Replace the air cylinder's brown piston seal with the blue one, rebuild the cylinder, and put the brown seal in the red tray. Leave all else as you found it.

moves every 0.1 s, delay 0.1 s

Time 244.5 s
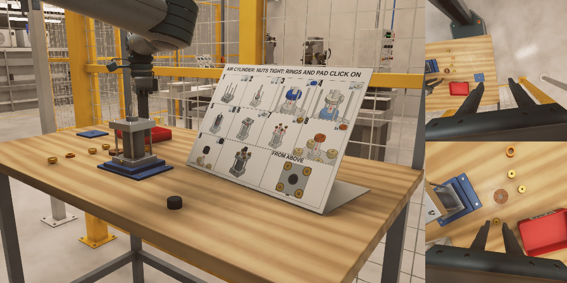C514 R447565519499600499465500594036e478486440 L340464586500600499421501561070e261423566

hold
hold
hold
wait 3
R501499498
hold
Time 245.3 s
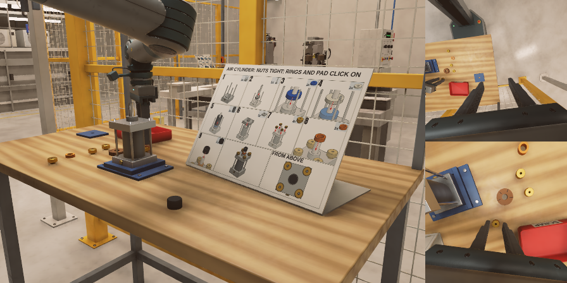C514 R447568519500600500458500591036e477487440 L340464586500600499421501561070e261423566

hold
hold
R501507499
R501514499
R501518498
R501517498
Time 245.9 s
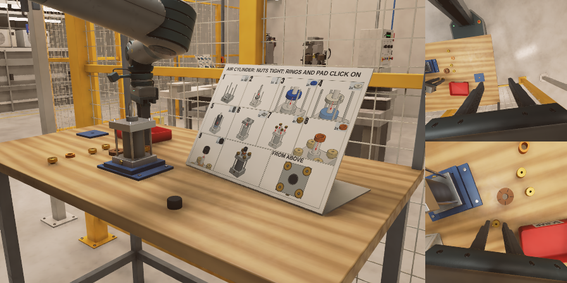C514 R448570519500600500459500591036e477489440 L340464586500600499421501561070e261423566

R500511498
hold
hold
R500500499
R500500499500500500464
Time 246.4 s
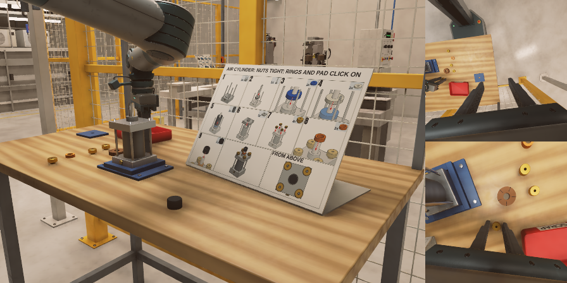C514 R448574519500600500459500591036e476490440 L340464586500600499421501561070e261423566

hold
hold
hold
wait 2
R500488498501494500500
R500475497501488500500
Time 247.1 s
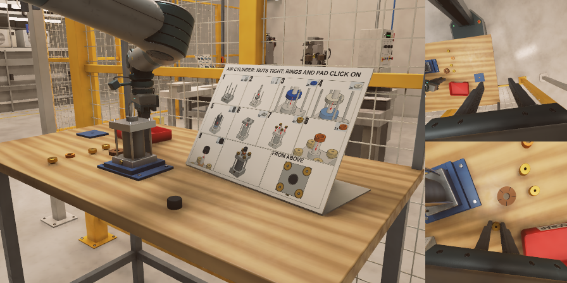C514 R448574519500600500458501591023e476490440 L340464586500600499421501561070e261423566

R501456493500480500500
R501443487500475501500
R501435479499472501500
R500434472499470501500
R501436464499469500500
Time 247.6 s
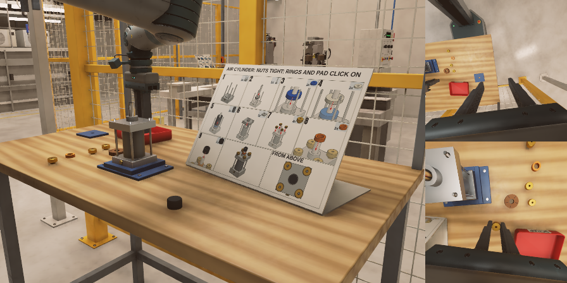C514 R448551513500600500429500570023e482478436 L340464586500600499421501561070e261423566

R501439458499469500500
R502443452499469500500
R502448447499469501500
R502454442499469501500
R502461437499469501500
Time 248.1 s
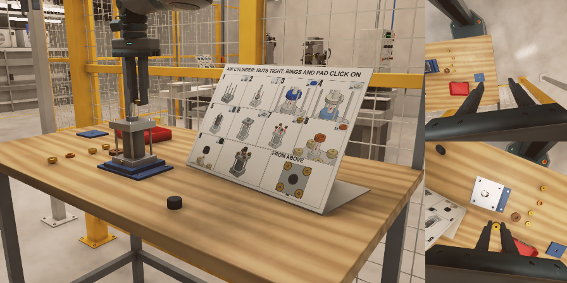C514 R449532497500600501408500539023e490466421 L340464586500600499421501561070e261423566

R502472433499469500500e513481443
R502486431499469500500e510487440
R501508436499470500500
R501527444499470501500
R501538461499469501500
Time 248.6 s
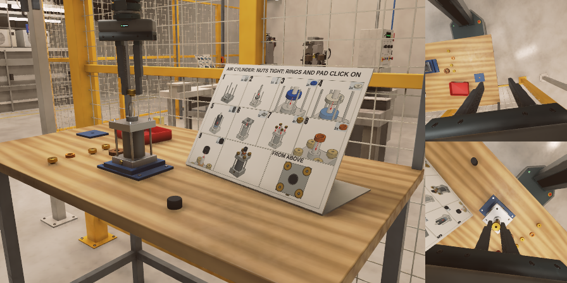C514 R450530470500600500400500494023e494462399 L340464586500600499421501561070e261423566

R500538477499471500500
R500527489500478500500
hold
hold
hold
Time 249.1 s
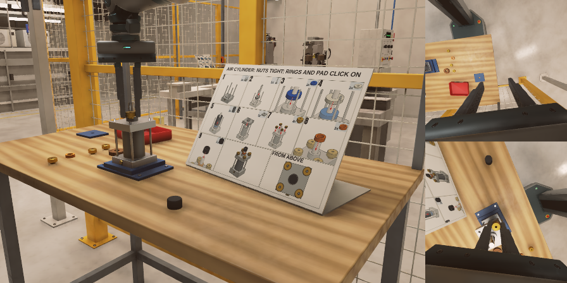C514 R450539467500600500404500471023e493466393 L340465586500600499421501561070e261423566

hold
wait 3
R499499500
hold
hold
R499499500
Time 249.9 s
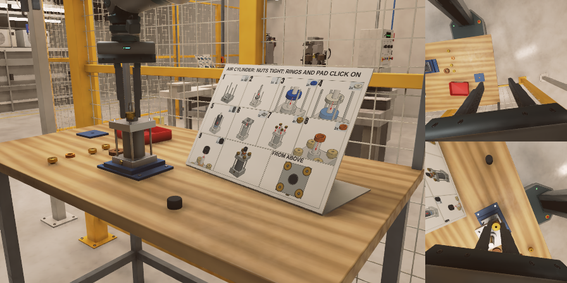C514 R450539467500600500404500471023e493467393 L340464586500600499421500561070e261423566

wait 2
R499500499
R499502499
R499506499
R499509499
R499508499
hold
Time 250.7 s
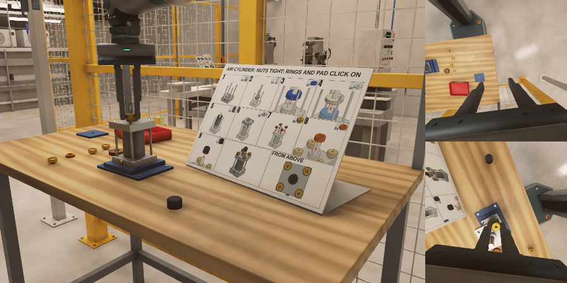C514 R450541467500600500404500471023e493468394 L340464586500600499421501561070e261423566

hold
hold
R500501499500522500500
R500501499500544500500
R500501499500564500500e499504502
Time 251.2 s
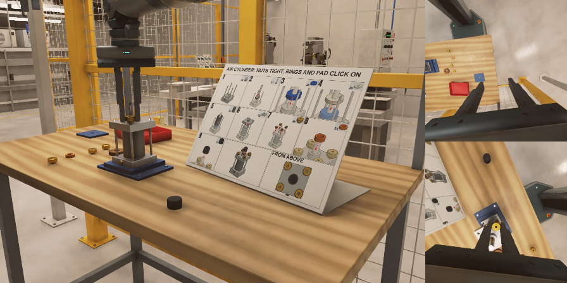C514 R450541467500600500401500487023e493469394 L340464586500600499421501561070e261423566

R500501499500571500500
R500501499500574500500
R500501499500575500500
R500501499500575500500
R500501499500575500500
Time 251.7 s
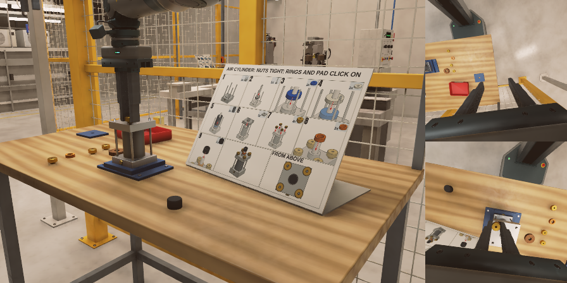C514 R450541467500600500441500581023e493471393 L340464586500600499421501561070e261423566

R500501499500575500500
R500501499500575500500e498507502
R500501499500575500500
R500501499500575500500
R500501499500575500500
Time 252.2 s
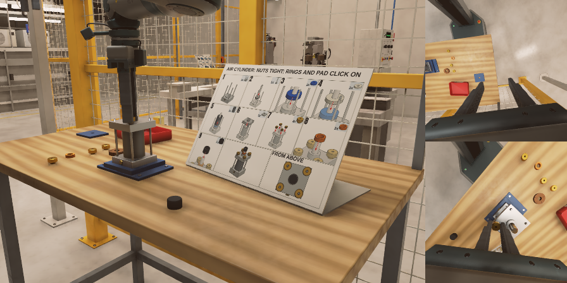C514 R450541467500600500526500597023e492474393 L340464586500600499421501561070e261423566

R500501499500575500500
R500501499500575500500e498508502
R500501499500575500500
R500501499500575500500
R500501499500575500500
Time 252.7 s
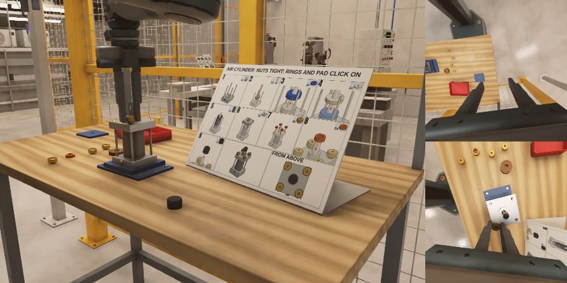C514 R450541467500600500595500530023e492477393 L340464586500600499421501561070e261423566

R500501499500576500500e498508501
R500501499500576500500
R500501499500575500500
R500501499500575500500
R499501499500575500500e498508501
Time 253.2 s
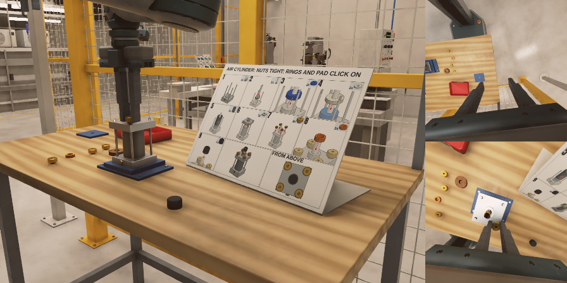C514 R450542467500600500577500436023e491480393 L340464586500600499421501561070e261423566

R499501499500575500500
R499501499500575500500
R499501499500575500500
R499501499500575500500
R499501499500568500514
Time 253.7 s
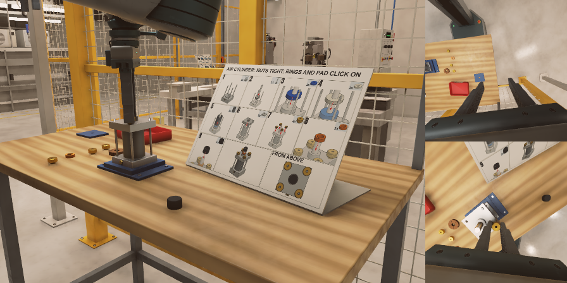C514 R450542467500600500488500401023e490483392 L340464586500600499421501561070e261423566

R499501499500531500506e499503501
R500501499500488500500
R500499499500452500500
R500499499500434500500
R499499499500428500500
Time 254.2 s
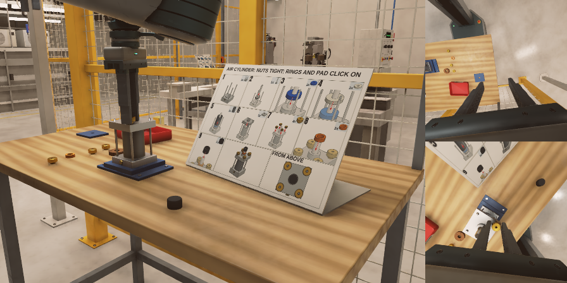C514 R450542467500600500495500400029e490483393 L340464586500600499421500561070e261423566

R499499499500426500500e504490500
R499499499500426500500
R500499499500426500500
R500499499500426501500
R500499499500425501500
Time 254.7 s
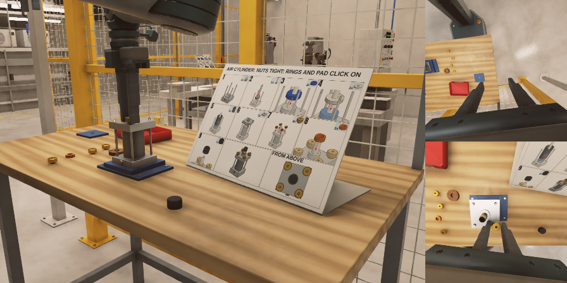C514 R450542467500600500581499441029e491480393 L340464586500600499421501561070e261423566

R500499499500425501500
R500499499501425500500e502490501
R499499499501426500500
R499499499500426500500
R500499499500426500500
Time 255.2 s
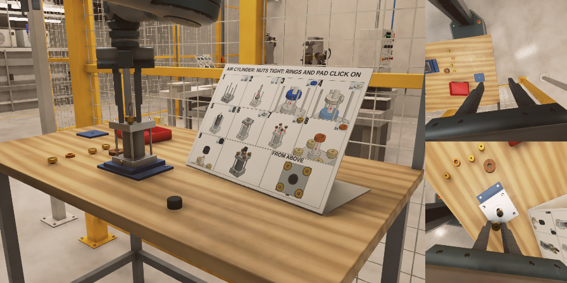C514 R450542467500600500593500537029e492476393 L340464586500600499421500561070e261423566

R500499499500425500500
R500499499500425500500
R499499499500425500500e502491502
R499499499500426500500
R499499499500426500500
